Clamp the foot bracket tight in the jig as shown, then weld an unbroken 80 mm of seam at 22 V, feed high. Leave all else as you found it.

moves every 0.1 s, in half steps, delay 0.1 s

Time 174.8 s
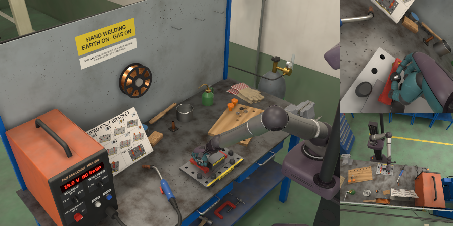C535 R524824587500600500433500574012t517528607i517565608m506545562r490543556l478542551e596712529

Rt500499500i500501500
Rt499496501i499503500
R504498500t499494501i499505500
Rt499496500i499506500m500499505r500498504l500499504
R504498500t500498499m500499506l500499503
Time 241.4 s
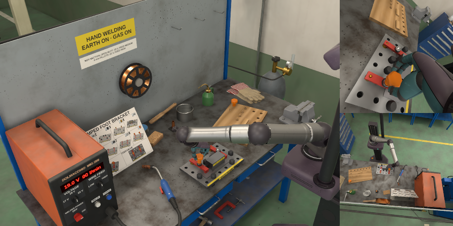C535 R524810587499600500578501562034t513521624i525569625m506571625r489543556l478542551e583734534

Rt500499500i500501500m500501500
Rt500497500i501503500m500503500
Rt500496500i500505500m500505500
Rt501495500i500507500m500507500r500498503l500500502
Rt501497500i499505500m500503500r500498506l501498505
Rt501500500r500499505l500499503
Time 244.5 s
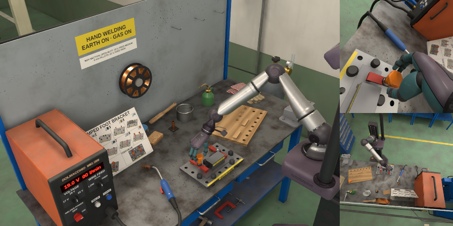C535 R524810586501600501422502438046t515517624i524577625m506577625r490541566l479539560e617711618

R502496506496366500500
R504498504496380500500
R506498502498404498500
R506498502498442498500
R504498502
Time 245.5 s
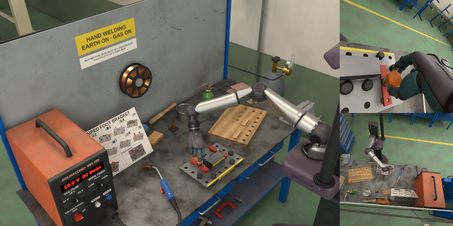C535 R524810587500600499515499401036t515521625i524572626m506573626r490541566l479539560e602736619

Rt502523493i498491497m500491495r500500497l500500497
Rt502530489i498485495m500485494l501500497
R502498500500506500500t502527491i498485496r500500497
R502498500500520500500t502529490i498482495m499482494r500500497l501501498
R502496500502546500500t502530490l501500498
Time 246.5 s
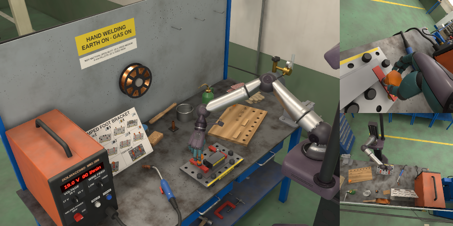C535 R524810587501600500454501411034t516523624i524571626m505572625r490541559l479540553e614723624

R502500502500632502500t502535487m500483494r500501498l500501499
R502500504500612502500
R504500504500592502500
R504500506502580502500t502535487i498482495r500502499l500501499
R504500506502576500500
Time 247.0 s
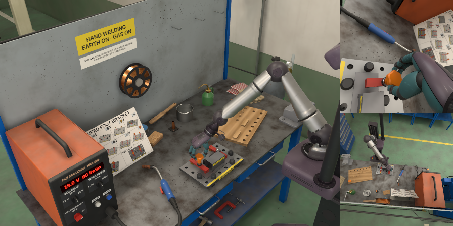C535 R524810586501600499402501482034t516523624i524571625m506572625r490542556l478541552e615698600

R504500504502574500500e460472316
R504500506502572500500
R504500506502570500500
R504500506502576498500e470530313
R504500506502586498500e472552313
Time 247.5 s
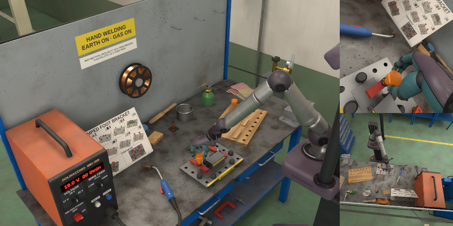C535 R524810586500600498407500536034t516523624i525571625m506572625r490544556l478542551e607692563

R504500506504596498500
R504498506504610498500e473594331
R504498506504624498500
R504498506504634498500
R504498504504638496500
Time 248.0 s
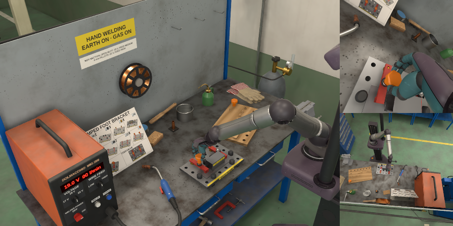C535 R524810587499600498455501589034t517522625i525570625m506571625r490544556l478542551e601706527

R504498504502640496500t500536487m500485495
R506498504502638496500
R506498504500628496500
R508498502500612496500
R508498502500578496500t506537487i498485495
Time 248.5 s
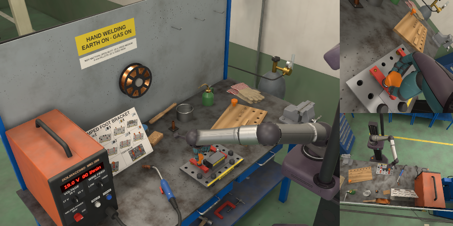C535 R524810587498600500552501585034t512521624i524569625m506571625r490544556l478542551e588728526

hold
R508498500
Rt508537487
hold
hold
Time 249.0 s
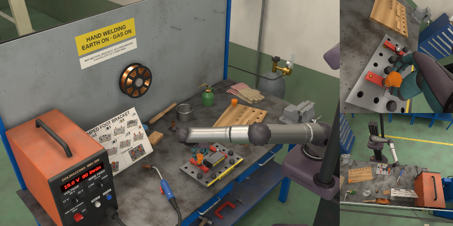C535 R524810587499600501578500563034t512522624i525569625m506571625r490544556l478542551e583734533

Rt504523494i498491498m500490497
Rt500504500i500498500m500498500
Rt499498500i500502500m500502500
Rt500497500i500504500m500504500
Rt500494499i500508500m500508500r500499501l500499501
Rt502496499i499506500m500505500r500499502
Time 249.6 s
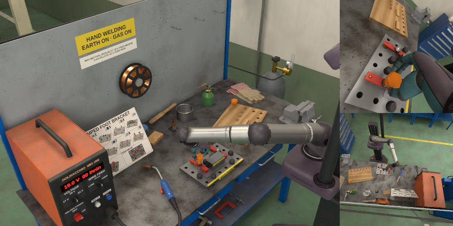C535 R524810587500600500578500563040t512518625i525571625m507573626r490544556l478542551e583734534

Rt502498500m500502500r500498506l501498505
Rt502501500r500499504l501499503
R502500500500494500500t501502500r500498506l501499506
R502498500500480500500r500499505
R502498500500454500500l500499504
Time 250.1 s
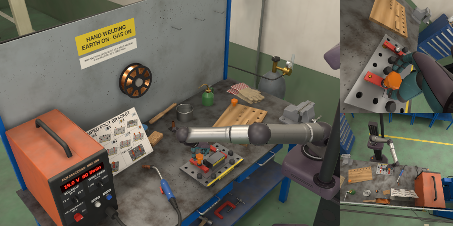C535 R524810587500600500577500563048t515515624i524577625m507578626r490541562l479540556e583734534

R502498500500416502500t500501500
R504498498500386500500r500500501l500500501
R504496498500368500500
R504496500500362500500
R504498500500360502500
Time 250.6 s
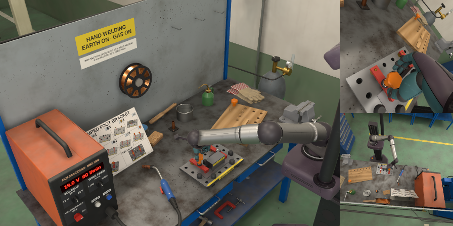C535 R524810587500600499527501596047t515516624i524577625m507578626r490540566l478539560e592723523

R506498500502362502500
R506500498502368502500t500501500
R504500498502376502500
R502496498500394502500
R502494498500410504500
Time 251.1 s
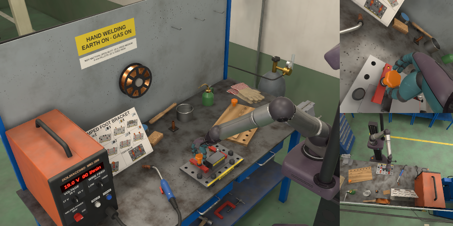C535 R524811587502600500433501575046t515516624i524577625m507578626r490540566l478539560e602701536

R502492498498422504500
R502494498498428502500e527476673
R500492500498430502500
R500494500498430502500
R500492502498430502500e539526676
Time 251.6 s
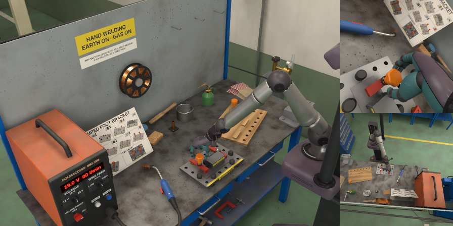C535 R525811587502600500403502523046t515516624i524577625m507578626r490540566l478539560e608692571

R500492502498428502500e541544668
R500492500498412502500e541572678
R500494500496396502500e538604682
R500492504496380504500
R500490506496370504500
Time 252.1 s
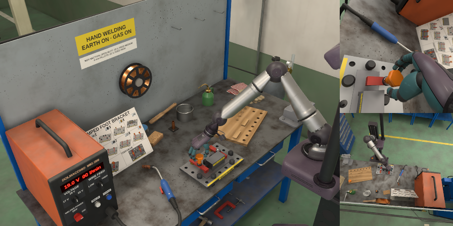C535 R525811586502600501407502463046t515516624i524577625m507578626r490540566l478539560e616702608

R500492506496364502500
R502494506496362500500
R502498504498370500500
R504498504498386500500
R504498502498420498500
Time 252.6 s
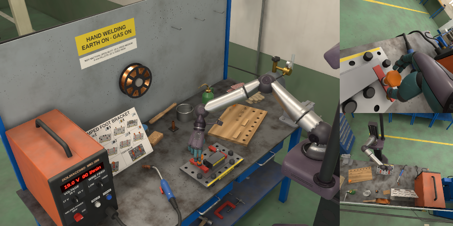C535 R524810587500600501479501402046t515516624i524577625m507578626r490540566l478539560e609729624

R504498502498456498500
hold
Rt500502500i500498500m500497499
R504498500t500512500i500488500m500487499
Ri500488500
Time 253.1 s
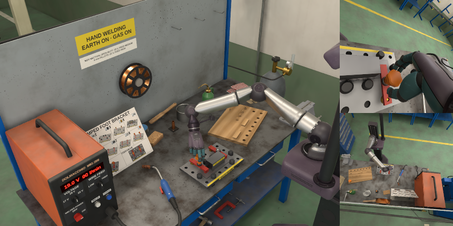C535 R524810587500600500515500401045t515517624i524577625m507577626r490540566l478539560e602736620

Rt500507500i500499500m500499500
Rt501511497i499496498m499496497r500500499l501500499
Rt502524493i498489497m499489496r500500497l501500497
Rt503533488i497481495m499482493
R504498500500512500500t503531489r500500497l501500497
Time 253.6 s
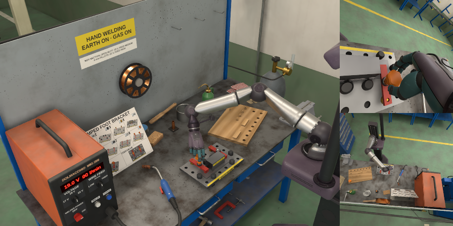C535 R524810587500600500515500401035t515523624i524573625m506574625r490540565l479539559e602736619

R502498500500528500500t504533488i498479494m500480493r500500497l501500497
R502498500500562500500m500481494
R502498500502596500500i497480495r500500497l500500498
R502498500500624500500
R502498502500636502500r499501497l500501498
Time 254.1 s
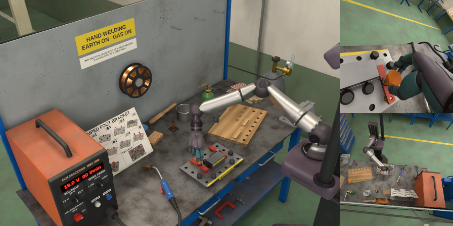C535 R524810587501600500484500401034t515524624i525572625m506572625r491540560l479539554e608730623

R502500502500640502500
R502502500500638502500
R502500502500624502500t502534487m500483494r500501499l500501499
R502500504500604502500
R502500504502588502500
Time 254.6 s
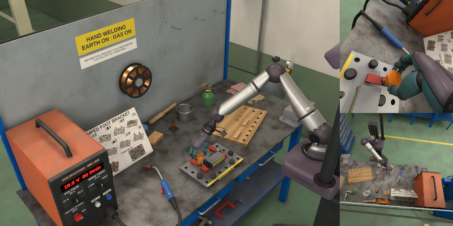C535 R524810587501600500408501460034t516523624i524571626m506572625r490541557l479540552e617704611

R502502504502578500500i498482495r500501499l500501499
R502500504502574500500
R502500504502572500500e463482320
R502500504502570500500
R502500504502572500500
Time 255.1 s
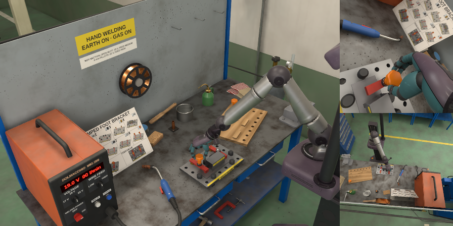C535 R524810586500600499402501519034t515523624i525571626m506572625r490542556l478542551e609691575

R502500504502582498500e470540307
R502500506504590498500
R502500506504600498500e475580321
R502500506504616498500
R502498504504628498500
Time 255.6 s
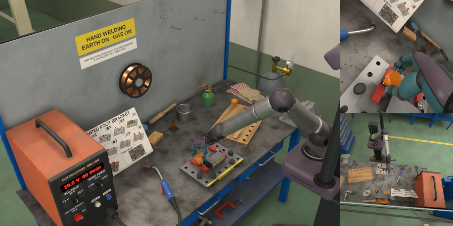C535 R524810587500600498431501573034t516522624i525571625m506571625r490542556l478542551e603699537

R504498504504636498500t500536487m500486495r500501499
R504498504504640498500
R504500504502640498500
R504500502502636496500
R506500502500622496500t506536487i497485496m499485495
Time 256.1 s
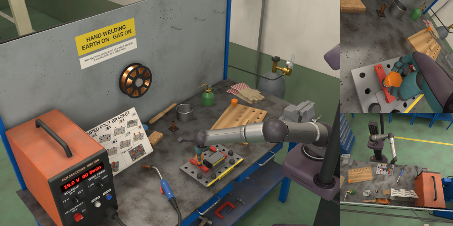C535 R524810587498600499524501597034t512521624i524569625m507571625r490543556l478542551e593723522

R506498502500598496500
R508498502498562496500t509536487m499484494
hold
hold
Rt509537487i498485495
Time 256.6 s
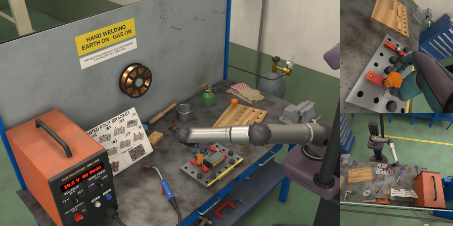C535 R524810587499600500578501563034t511521624i524569625m506571625r490543555l478542551e583734533

hold
Rt508533490i498486496m499486495
Rt503516497i499494499m500494498
Rt499500500i500501500m500501500
Rt499498500i500503500m501503500
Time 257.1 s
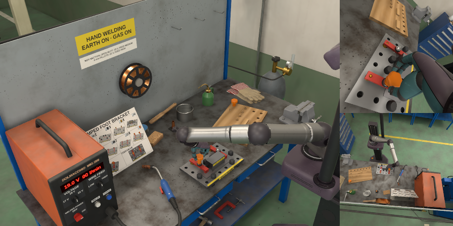C535 R524810587499600500578501562035t513521624i524569625m506571625r490543555l478542551e583734534

Rt499497499i500505500m500505500
R504500498t501495499i500507500m500507500r500499502l500499501
Rt503497500m500503500r500498506l501498505
Rt503499500m500501500r500499504l500499504
Rt502502500r500499507l501498504
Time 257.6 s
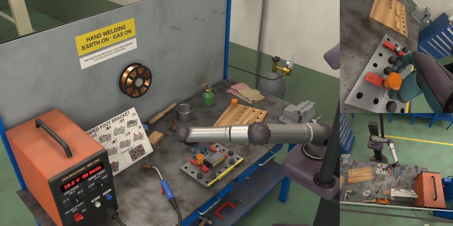C535 R524810588500600500578500562048t513514624i524577625m506578625r490542558l478541553e583734534

R504500498500488500500l501498503
R504500500500472500500r500499504l501499503
R502498500500438500500
R502498500500402500500r500500501l500500501
R502496498500376500500l500500501
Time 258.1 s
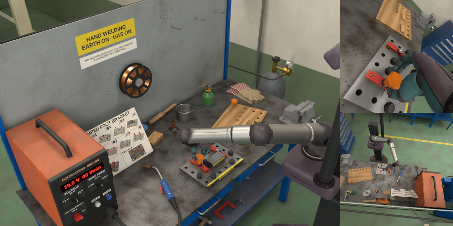C535 R524810588500600499568500574047t514516624i524577625m506577625r490540565l479539558e585732530

R504496498502364502500
R506496500502360502500
R506498500502360502500
R506500500502364500500
R504500500500370502500t500501501
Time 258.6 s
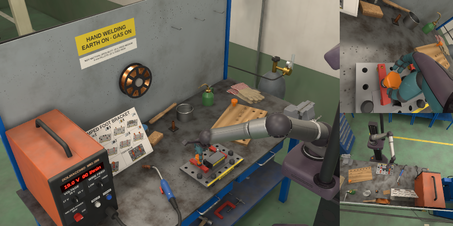C535 R524810588500600499477501597047t515515624i524577625m506577625r491540566l479539559e599712523

R502498498500382502500
R502494498500402504500t500501500
R502494496500418504500
R502494498500426504500
R500494498498428502500e529482677
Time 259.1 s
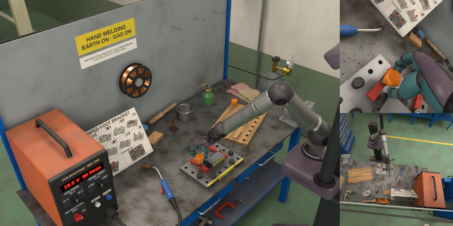C535 R525811587501600500413501549046t515517624i524577625m506577625r491540566l479539559e605694552

R500494500498430502500
R500492500498430502500
R500492502498428502500e541534678
R500492502498422502500e543556678
R500494500496406502500e542588684
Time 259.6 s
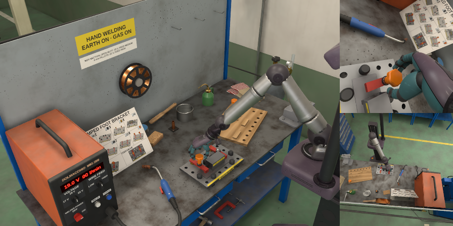C535 R525811587501600501400501498046t515517624i524577625m506577625r491540566l479539559e612694589

R500492502496390502500
R498490506496376502500
R500490508496368502500
R500494506496362502500
R502496506496364502500
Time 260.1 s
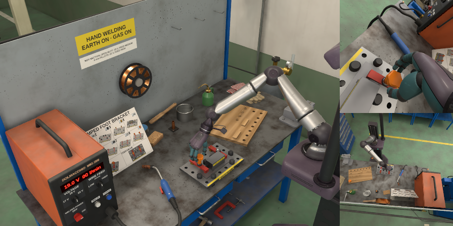C535 R524810587501600501441501420046t515517624i524577625m506577625r491540566l479539559e615722624

R504498504498376500500
R506498504498396500500
R506498502498434498500
hold
R504498502500490498500
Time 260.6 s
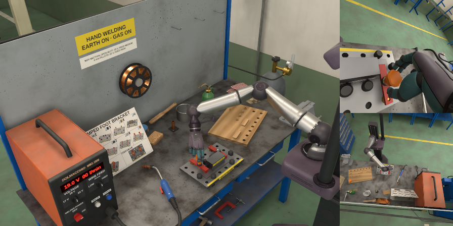C535 R524810587499600500511500401046t515517624i524577625m506577625r491540566l479539559e603735620

Rt500507500i500493500m500493500
R502498500t500512500i500488500m500488500
Rt500511500i500488500m500498500
Rt501505499i499498499m500497498
Rt502519494i498492497m500491496r500500498l500501498
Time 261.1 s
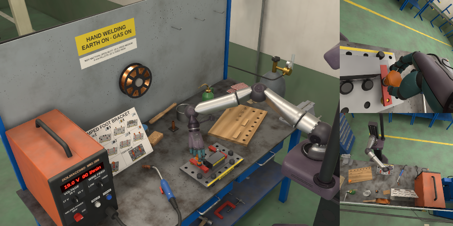C535 R524810587500600500515500401036t515521625i525572626m506573626r491540566l479539559e601736619

Rt503531489i497485495m499484494r500500497l501500497
R502498500500504500500t502522493i498487497m500487496l501500497
R502498500500518500500t501520494i498488497m500488496r500500497l501501498
R502498500500540502500t502523493i498486497m500486496r499500497l500500498
R502496500500576502500t502527491i498485496m499485495l500500498
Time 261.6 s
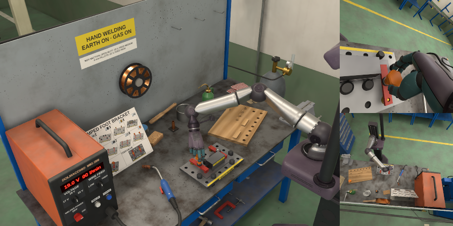C535 R524810587501600500512500401035t515524624i524573625m506574625r491540562l479539556e602736620

R502496502500610502500t503531489i498483495m499484494r500500497l500500498
R502498502500630500500t502531489m500484495l500501498
R502498500500638500500i497484496r500501497l500501498
R502498500500640500500
R502500502500636502500
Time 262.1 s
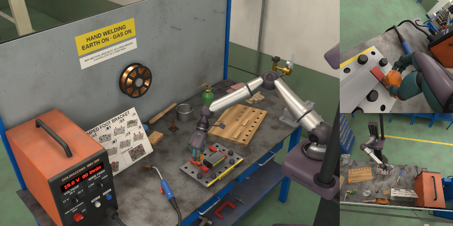C535 R524810587501600500441501420034t516523624i525572625m506573625r490541558l479540552e616720623

R502500502500618502500r500501499l500501499
R502498504502598502500
R502500504502582502500
R502500506502576502500r499501499l500501500
R502500506502572500500e461470322
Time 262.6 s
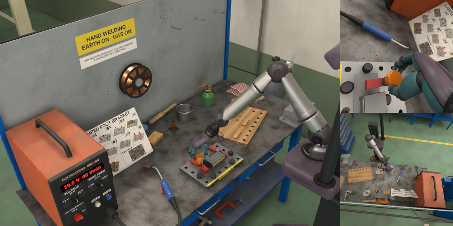C535 R524810586501600499400501491034t515523624i525572625m506573625r490542557l478541551e613695594

R502500506502572500500
R502500506502570500500e466506317
R502500506502574500500e470526317
R502500506502584498500e472546315
R502498508504594498500
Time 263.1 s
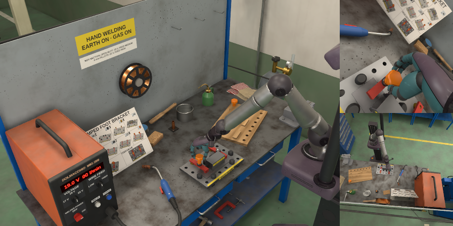C535 R524810586500600498410501544034t516523624i525572625m506572625r489542556l478542551e606693557

R502498508504608498500e473588329
R502498506504622498500e468606355
R502498506504632498500t500533488m499487496
R504498506504638498500
R504498506504640498500
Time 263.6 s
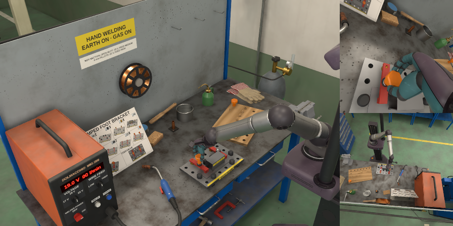C535 R524810587499600498470502595034t516521624i524570625m506571625r489542556l478542551e600710525

R506498506502640496500
R506498504500630496500
R508498504500616496500
R508498504500584496500t506534488i498488496
R508498502500548496500
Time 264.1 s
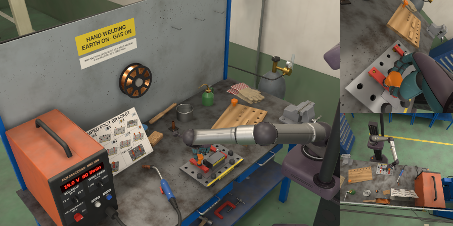C535 R523810587498600500563501577034t511522624i524570625m505572625r489542556l478542551e586730529

hold
hold
hold
Rt506532490i498488497
Rt503516496i499494499m500494498
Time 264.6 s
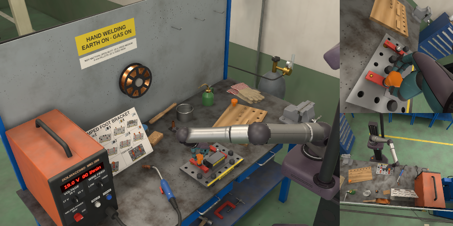C535 R524810587499600500578501562034t512522624i524570625m505572625r489542556l478542551e583734534

Rt499500500i500501500m500501500
Rt500498500i500502500m500502500
Rt500497500i500504500m500504500
Rt501495499i500506500m500506500r500499502l500499502
Rt502496500i500504500m501503500r500499504l500499503
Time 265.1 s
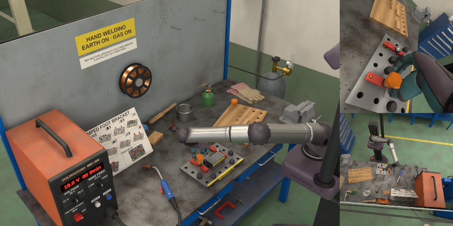C535 R524810587499600500578500562042t512517624i524573625m505575625r489542556l478542551e583734534

Rt503498500r501497505l501498505
Rt502501500r500499506l501499503
R502498500500490500500t501502500l501498503
R502498500500474500500r500501503l501499503
R502498500500442500500r500500502
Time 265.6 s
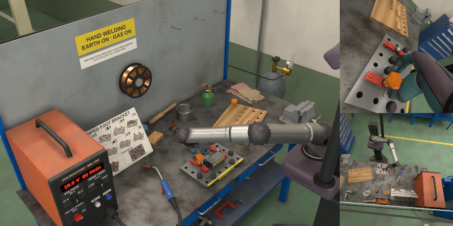C535 R524810587500600500576500565046t515516624i524576625m506577625r490540564l479539557e583734534

R504498500500406500500r500500502l500500502
R504498498500378500500
R504496498500366500500
R504496500502362500500
R504498500502360502500
